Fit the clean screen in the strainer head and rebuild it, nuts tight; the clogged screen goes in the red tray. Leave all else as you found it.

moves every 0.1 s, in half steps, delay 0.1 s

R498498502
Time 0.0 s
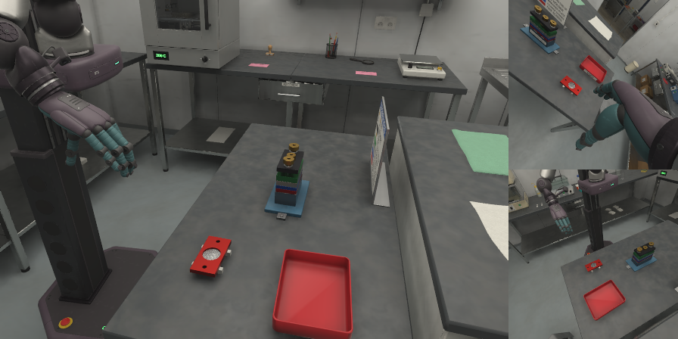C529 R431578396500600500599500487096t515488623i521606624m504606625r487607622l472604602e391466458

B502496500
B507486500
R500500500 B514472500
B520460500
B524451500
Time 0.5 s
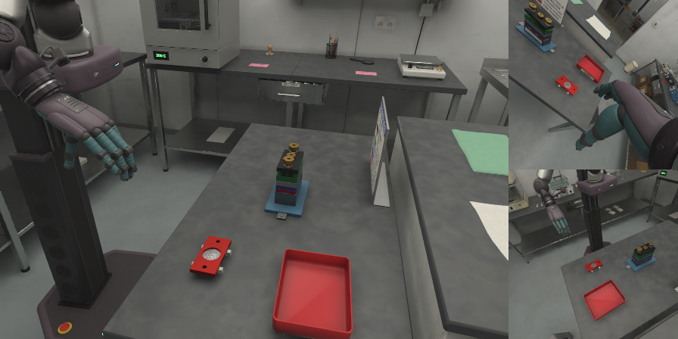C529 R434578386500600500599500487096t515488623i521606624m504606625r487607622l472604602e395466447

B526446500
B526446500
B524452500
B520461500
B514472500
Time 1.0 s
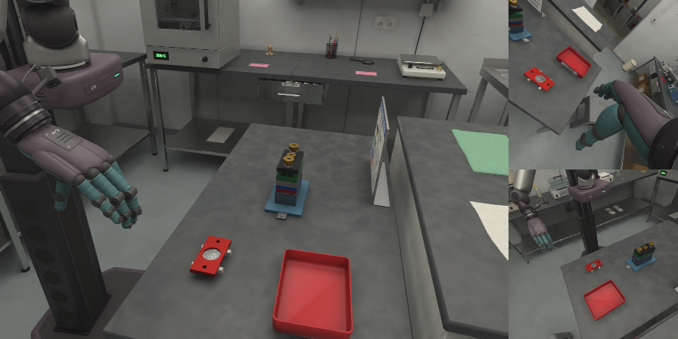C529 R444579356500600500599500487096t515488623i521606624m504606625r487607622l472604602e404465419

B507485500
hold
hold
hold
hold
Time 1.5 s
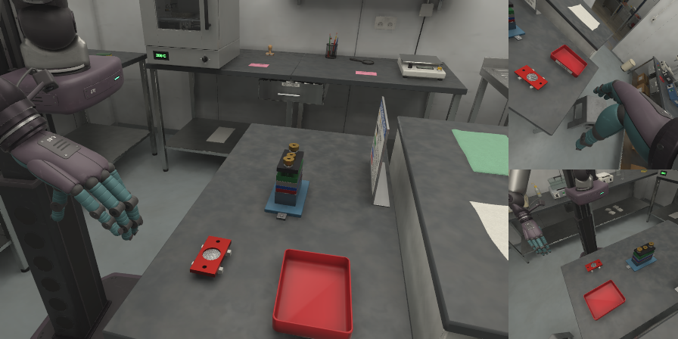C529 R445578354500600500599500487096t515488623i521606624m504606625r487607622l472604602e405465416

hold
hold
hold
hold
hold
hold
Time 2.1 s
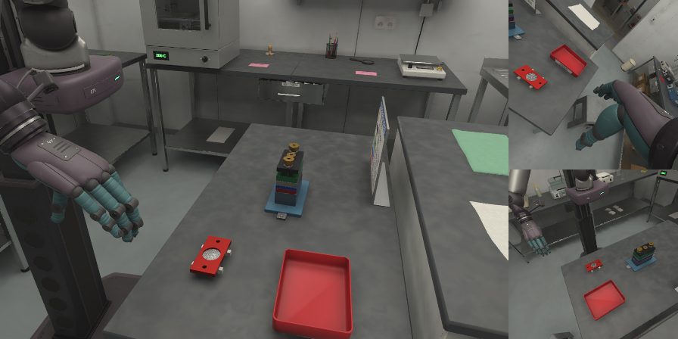C529 R445578353500600500599500487096t515488623i521606624m504606625r487607622l472604602e405466415

hold
Re500504504
hold
R498496502e499510510
Re499510512
Re499514514
Re499514514
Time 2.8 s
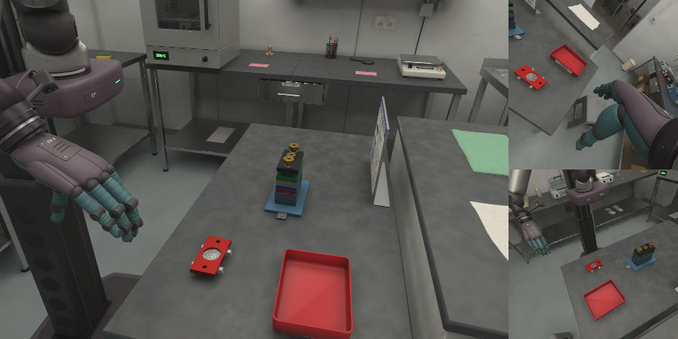C529 R445578353500600500599500487096t515488623i521606624m504606625r487607622l472604602e405467417

Re498518516
Re498520516
Re498522518
Re498522520
Re498526520
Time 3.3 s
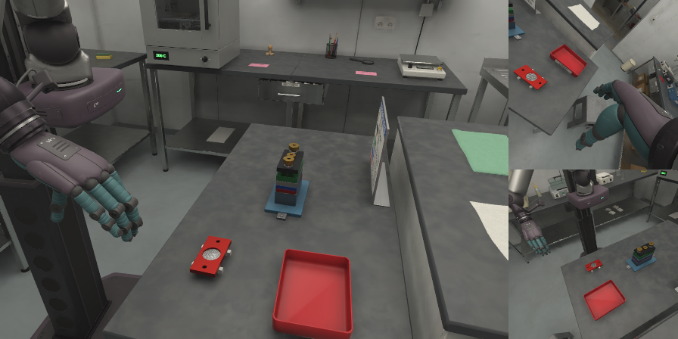C529 R445578353500600500599500487096t515488623i521606624m504606625r487607622l472604602e405471420

Re496528522
Re496530524
Re496534524
Re496536524
Re496538524
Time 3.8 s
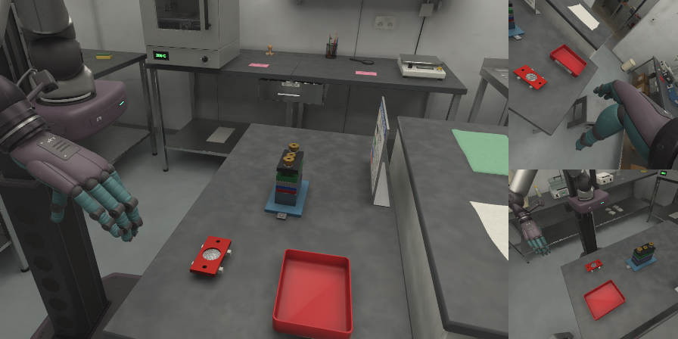C529 R445578353500600500599500487096t515488623i521606624m504606625r487607622l472604602e404476424

Re494538523
Re494540523
Re494542523
Re494544523
Re494544521
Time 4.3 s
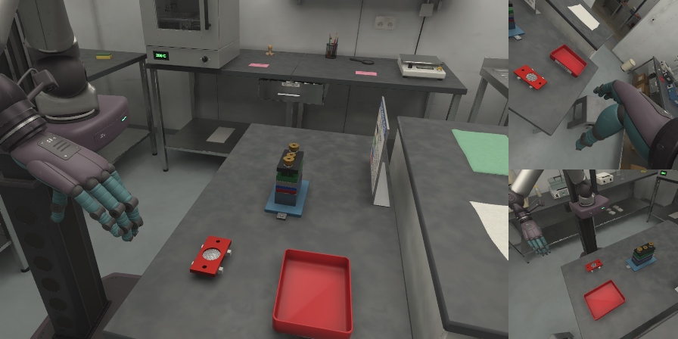C529 R445578353500600500599500487096t515488623i521606624m504606625r487607622l472604602e403484429

Re494544519
R500498502e496544520
Re496544518
Re494544517
Re494546515
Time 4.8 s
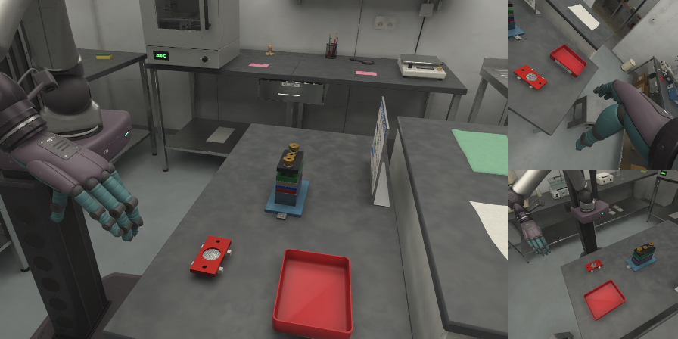C529 R446578353500600500599500487096t515488623i521606624m504606625r487607622l472604602e402493433

Re494548515
Re494548515
Re495548514
Re497548512
Re497548512
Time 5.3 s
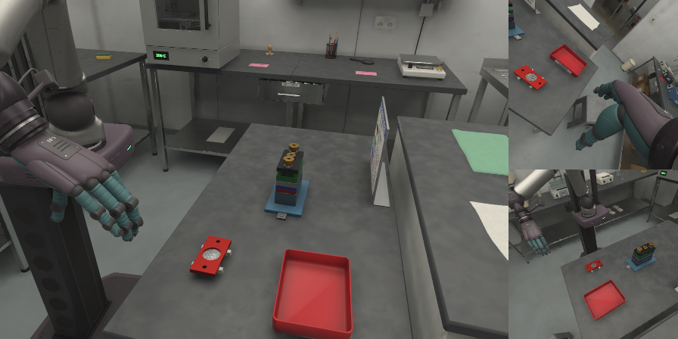C529 R446578353500600500599500487096t515488623i521606624m504606625r487607622l472604602e401502436

Re497550510
Re495550508
Re495550508
Re497550506
Re497550506
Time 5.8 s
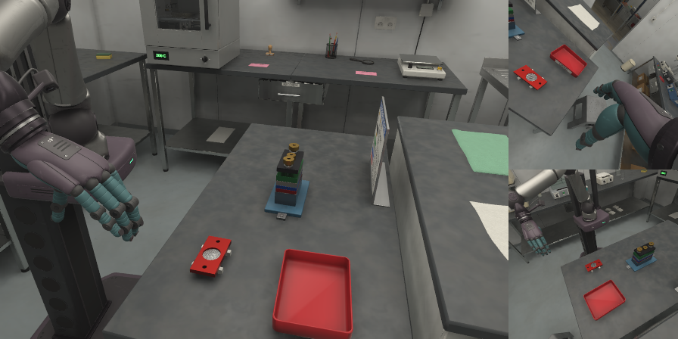C529 R446578353500600500599500487096t515488623i521606624m504606625r487607622l472604602e400512438

Re498552504
Re498554504
Re498554502
R498500502e500548500
Re500540500
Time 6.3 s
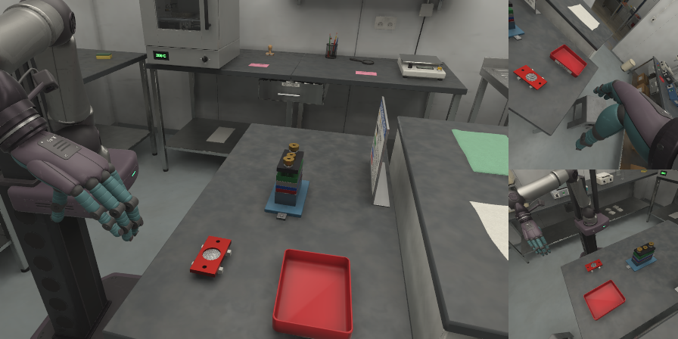C529 R445578353500600500599500487096t515488623i521606624m504606625r487607622l472604602e399525439

Re500534500
Re500532498
Re500528498
Re500526498
hold
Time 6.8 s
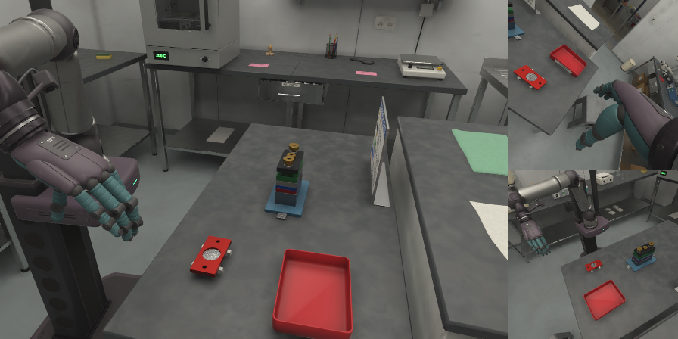C529 R445578353500600500599500487096t515488623i521606624m504606625r487607622l472604602e399530439

Re500518498
hold
R498502502
hold
hold
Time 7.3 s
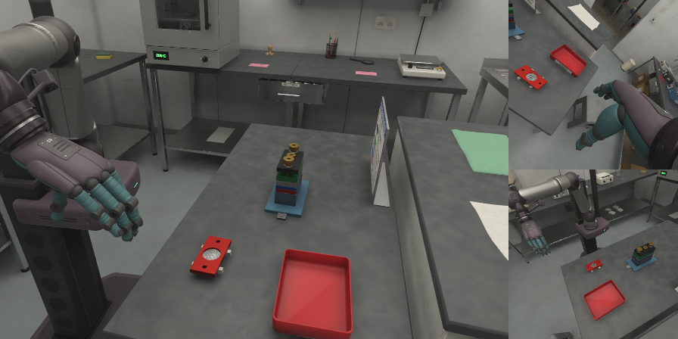C529 R445578353500600500599500487096t515488623i521606624m504606625r487607622l472604602e399534439

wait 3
Ri501500500r500487501l500497502
R500498502i502500500m501500500r500460494l502476507
Ri502500500m502500500r502440468l506444494
Rm502500500r503451451l507440465
Rr503477455l504464454
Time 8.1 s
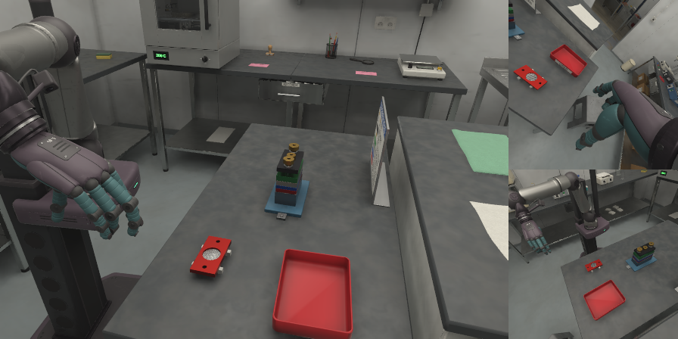C529 R445578353500600500599500487096t515488623i523605624m505606625r488551602l476559604e399534439

Rl501493468
Rr500500492l500501486
Rt500502501i500497501m500498500r500501497l501501495
R507500513t500512501i500485501m500488500
R521502530t500511501r500500499
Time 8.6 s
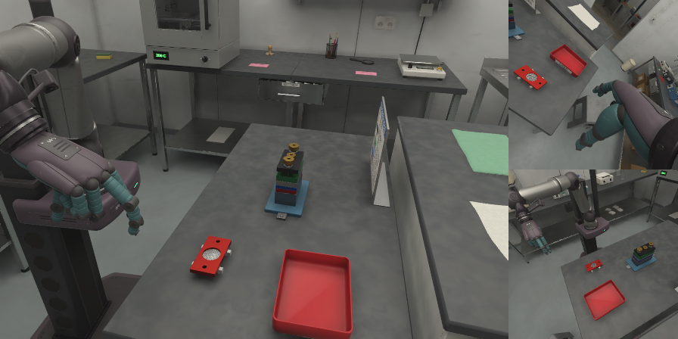C529 R446578353500600500599500487096t515488623i523605625m506606625r490540567l479539561e399534439

R542504557500502500500t500513501i501489500m500488500
R564504581t500512500i501490500m500488500
R580504601500504500500t500512500i500489500m500488500
R587506610500504500500t500511500i500489500m500488500
R591506614500504500500t500510500i500495500m500490500
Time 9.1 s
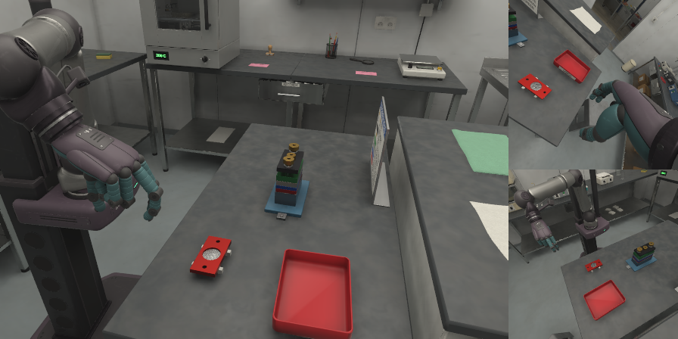C529 R455579364500600500599500486061t515508625i524583626m506585625r490540566l479539560e399530448

R592506616500504500500t500503500i500496500m500495500
R592506616500504500500t500502500m500497500
R592506616
R592506616498504498500t501513498i499493499m500493498r500500498l500500498
R592508616500504498500t500502500i500498500m500499500r499500500l500500499
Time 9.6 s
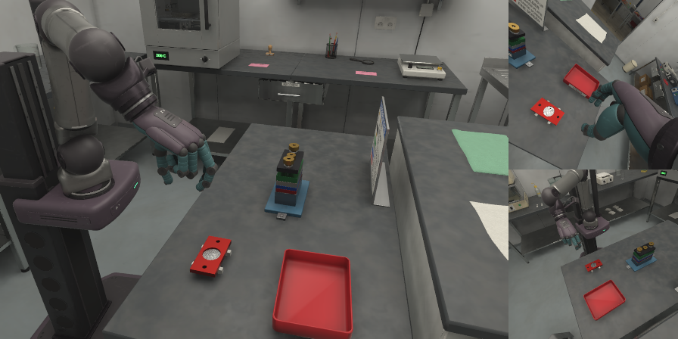C529 R474581387499600500598501483045t515516625i524576626m506576625r490540566l479539560e395527460

R590508616500504498500i500501500
R591508614500504500500r500500501l500500501
R592506616500504500500
R593506614500504500500
R592506616500504498500
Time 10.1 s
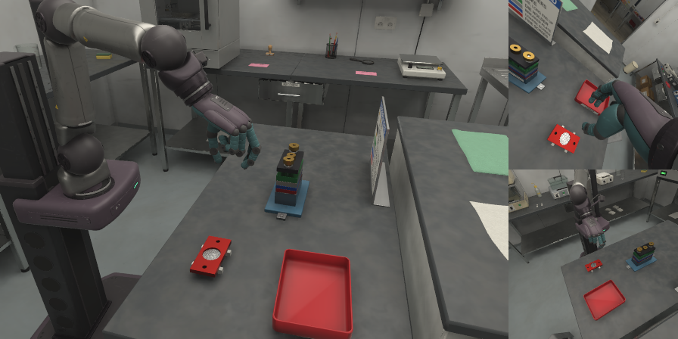C529 R495582413499600500598501479042t515518625i523575625m506575625r490540566l479539560e395527466

R591506614500504498500
R591506614500504498500
R587508610500506500500
R582512601
R573522592
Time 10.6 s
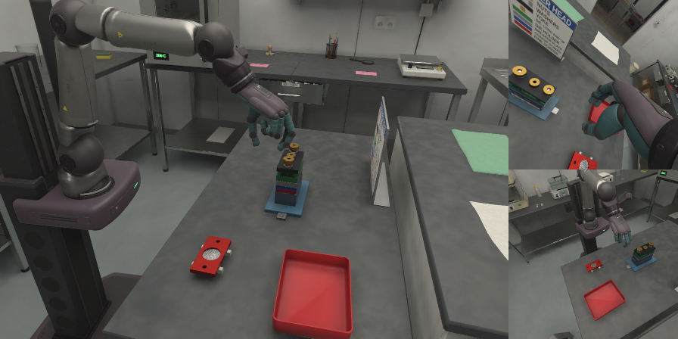C529 R514584436499600500597501476042t515518625i523575625m506575625r490540566l479539560e403528467

R566534583
R559544575
R550546564
R537542548
R523530531
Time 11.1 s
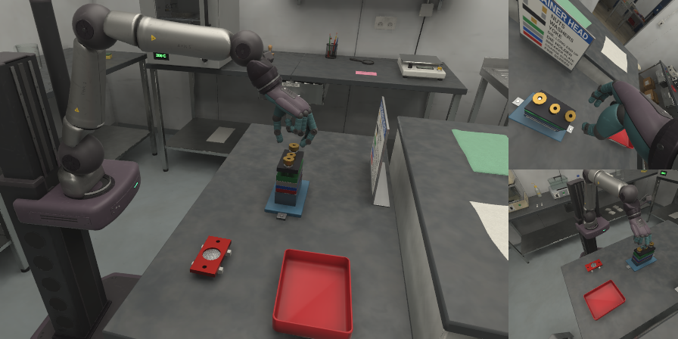C529 R527592452499600500597501476042t515518625i523575625m506575625r490540566l479539560e413531469

hold
hold
R498500500
hold
hold
hold
